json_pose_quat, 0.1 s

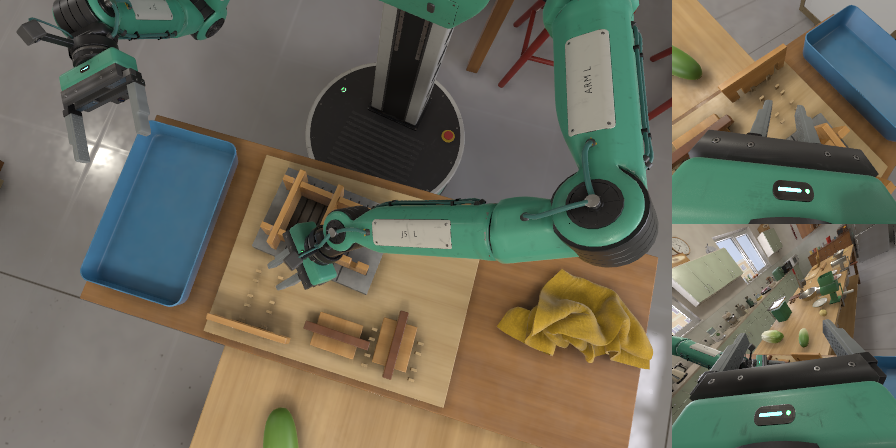R 605 -248 405, 76 65 -7, 58 -72 -38, 110. L 656 18 135, 55 -47 -70, -65 -76 0, 34. Camera 700 180 1051, -19 -11 -97, -45 90 -2
{"right": {"position": [0.605, -0.248, 0.405], "rotation": [0.355, -0.722, -0.118, -0.582], "gripper": 0.110}, "left": {"position": [0.656, 0.018, 0.135], "rotation": [0.134, 0.863, -0.319, 0.367], "gripper": 0.034}}

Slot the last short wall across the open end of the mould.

{"left": {"position": [0.680, 0.013, 0.132], "rotation": [0.164, 0.834, -0.390, 0.354]}}
